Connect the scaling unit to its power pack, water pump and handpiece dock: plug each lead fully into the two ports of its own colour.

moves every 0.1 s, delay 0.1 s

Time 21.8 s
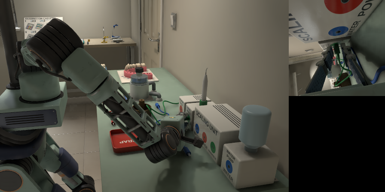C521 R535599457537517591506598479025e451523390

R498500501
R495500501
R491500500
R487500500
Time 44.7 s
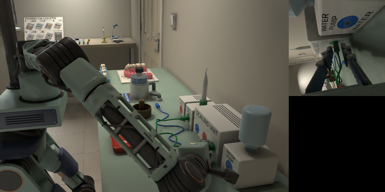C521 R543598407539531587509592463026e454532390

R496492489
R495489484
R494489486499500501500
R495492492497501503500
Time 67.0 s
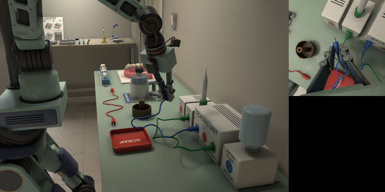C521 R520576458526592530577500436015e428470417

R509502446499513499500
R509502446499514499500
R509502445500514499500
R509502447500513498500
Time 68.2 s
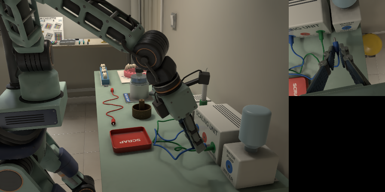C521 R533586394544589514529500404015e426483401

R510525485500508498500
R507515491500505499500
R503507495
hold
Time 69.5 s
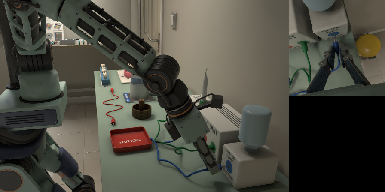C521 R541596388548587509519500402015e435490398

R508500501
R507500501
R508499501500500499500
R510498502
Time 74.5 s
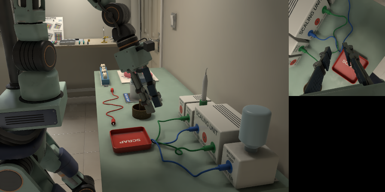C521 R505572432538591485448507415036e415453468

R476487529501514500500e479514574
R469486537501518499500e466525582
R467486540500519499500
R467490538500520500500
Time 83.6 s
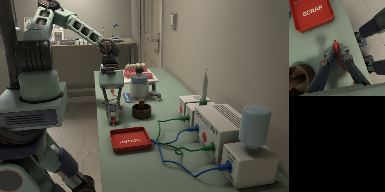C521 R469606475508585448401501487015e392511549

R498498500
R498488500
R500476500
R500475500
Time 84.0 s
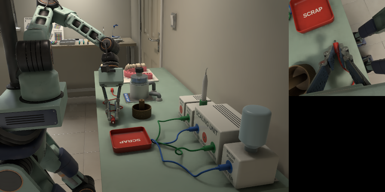C521 R468602475507586449401500487015e392509548

R500481500
R500489499
hold
hold
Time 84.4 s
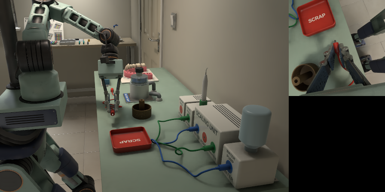C521 R468595475507586449401500487015e389506546

hold
R502499498501499500500
R505497495502496501500
R510493490504493502500
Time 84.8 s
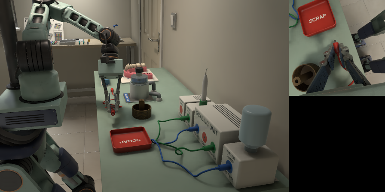C521 R469595474507586450401500486015e389505546

R514490485506490503500
R517488480507486503500
R519487477507484502500
R520486476507483501500e528454463
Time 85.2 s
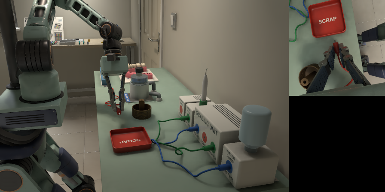C521 R475590467511591459405498468015e399491539

R521485476507482501500e526455456
R520485476507482501500e522458450
R521485476507482500500
R522486476506482499500
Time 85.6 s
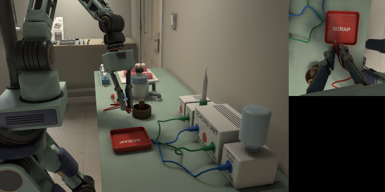C521 R483584458518595473415500447015e410471520

R523487476505482498500
R525490477503482497500
R527493478501482497500
R528496481499483497500e512490455
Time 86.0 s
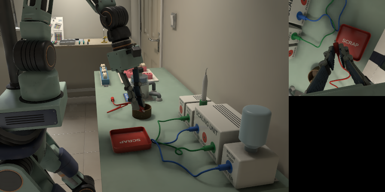C521 R495578446526596487435508424015e416458493

R527497484498485496500e514496471
R527497485498486495500e516500483
R527498483497486495500e521503490
R529499481497485495500e525505494
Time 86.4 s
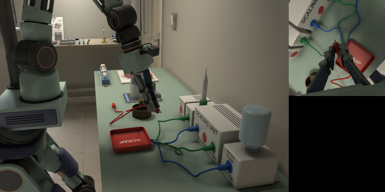C521 R507577439533594492455508411015e423455479

R531500481496483495500e530507497
R531502481496483494500e532510498
R529507483496482494500e535512498
R525514485496482494500e543519506
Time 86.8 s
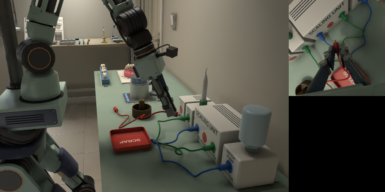C521 R520578431542591497479506402015e436459477

R521523489497482494500e555532520
R518528493497483493500e562546530
R516528495497484493500e560555531
R513522496497487494500e551556527
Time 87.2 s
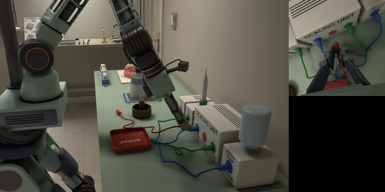C521 R529588426549587505506503400015e459472484

R508515497498491496500e535545519
R505510498499494497500e521530511
Re509514504
hold
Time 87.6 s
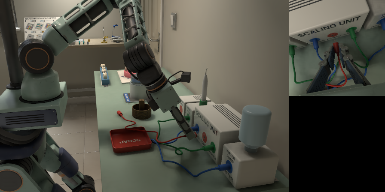C521 R532595425552585510519500402015e475491493

hold
hold
R503504502
R506507504500499500500e505509503
R508508504
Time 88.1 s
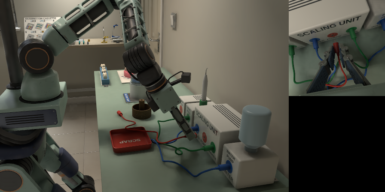C521 R533595426553584510518500402015e476493493

R508507504
R507504503
R507501502
R507499501
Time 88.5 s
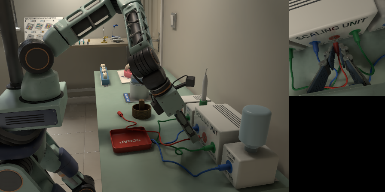C521 R536598427553584510519500402015e478496494

R507499501
R507499501
R509498502500499498500
R511498502
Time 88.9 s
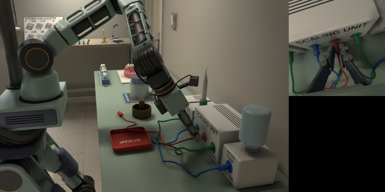C521 R538598428552585510519500402015e478497494

R512497502500500497500
R513497503
R513497503501500496500
R514497503
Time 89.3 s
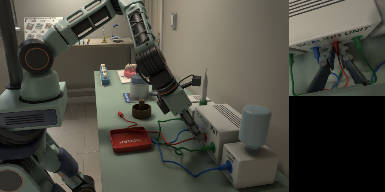C521 R540598428552585510520500402015e478497495

R515497503
hold
R514497503
R510498502500500497500
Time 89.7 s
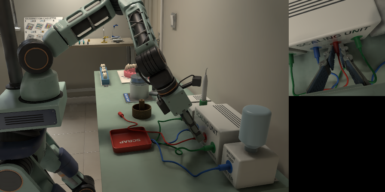C521 R540598428552585511520500402015e479498494

R505498502
R501499501500500498500
R498499500500500499500
hold
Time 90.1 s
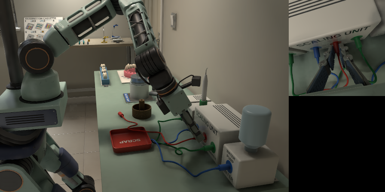C521 R540598428552584511520500402015e478497494

R498499500
hold
hold
R498499500500500500521
hold
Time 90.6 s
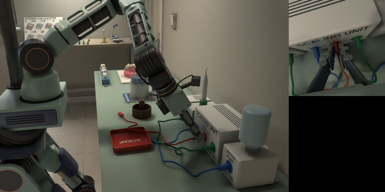C521 R540598428553584511520500402015e478497494

hold
hold
hold
hold
R498498499
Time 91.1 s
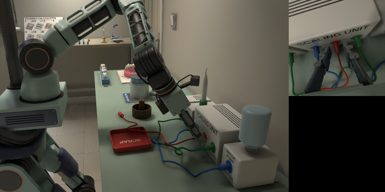C521 R539598428553584511520500402036e478497494

R496493499
R493487499
R491484499
R489484500499498501500
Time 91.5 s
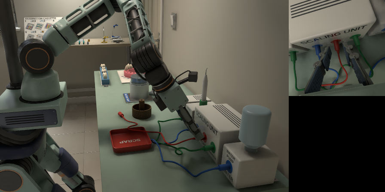C521 R537594428553584511520500402036e477495495

R489486503498495502500
R487487506497491503500
R484486508496488504500
R480483511495485505500
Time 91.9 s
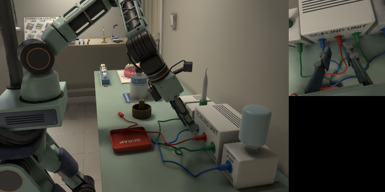C521 R532587429549586512530497405036e473490496

R478483513494484505500e486491511
R477486515495483505500e486492512
R477491517495482505500e487492510
R477496519496482504500e487492510
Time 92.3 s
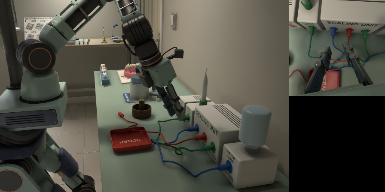C521 R522581435539591516552492415036e467486501

R476499522497482504500
R476501524497482505500
R476502523497482504500
R476502523498481504500
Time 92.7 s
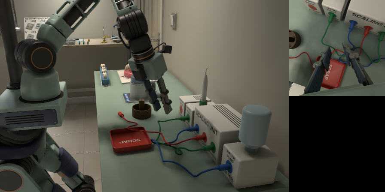C521 R512580445529594520574491433036e460483506

R476502523499482504500e487496510
R477502522499482504500e487497510
R477502523499482503500e485496509
R477501523500481503500
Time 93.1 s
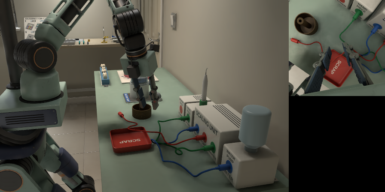C521 R502581453520595523588493453036e453480510

R476502523500482503500
R476502523501482503500
R476502523502481503500e485495505
R478502522502482503493e487496505
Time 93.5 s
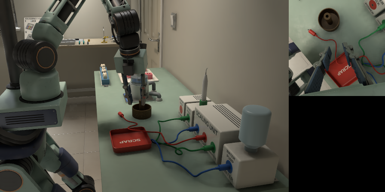C521 R491582465507596528598497483036e445477513

R478503523502482502500e486495503
R479506523503481502500e488495501
R482510523504481502500e493497500
R485514523504482502500e498498498
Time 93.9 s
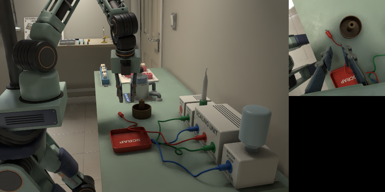C521 R481584475496595531599500511029e439475515

R488517523504482501500e500493490
R490518521504484501500e502491486
R492515518504486501500e505494488
R494511514504489500500e504495489
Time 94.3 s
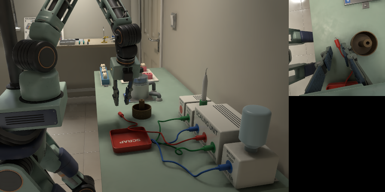C521 R476591484485593535593501536029e439473512

R496507509503493500500e502495490
R497504505e501496493
R500501502500499500500
hold
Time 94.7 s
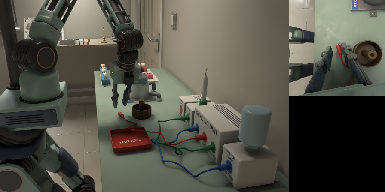C521 R474594488482591536590500544029e440471508

hold
hold
R500502500
R500505500
R501509499
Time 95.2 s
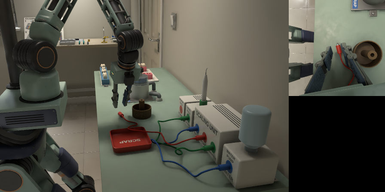C521 R475594488482592536590500545029e440471508

R502513498e512504496
R502517497e514499485
R502518497e515495476
R502516498500500499500e513495475
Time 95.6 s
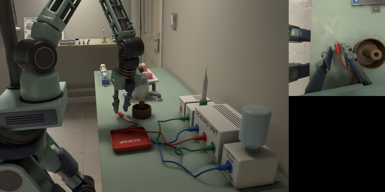C521 R475600487482591536590501545029e445472505

R502513499e510496478
R501509499500499499500e507498484
R501506499e505499489
hold
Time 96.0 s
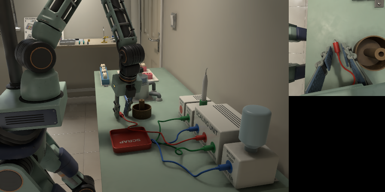C521 R475606487482591537589500545029e450470496

R502505499500500499471
hold
hold
hold
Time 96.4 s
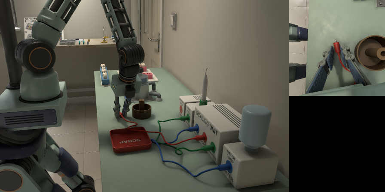C521 R475606486481591537589500545016e451470495

hold
hold
R503502501
R503497501499501499500
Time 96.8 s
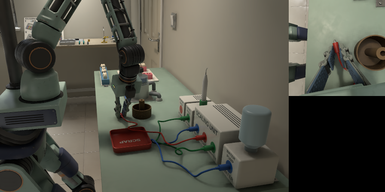C521 R475606486481591537589500545015e451470495

R501488501e487495507
R499476500500500500500e479490504
R499475500
R499481500
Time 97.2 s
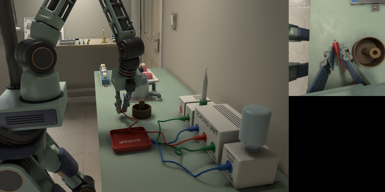C521 R476599487483592536589499545015e445467496

R500489500
R500496500
hold
hold
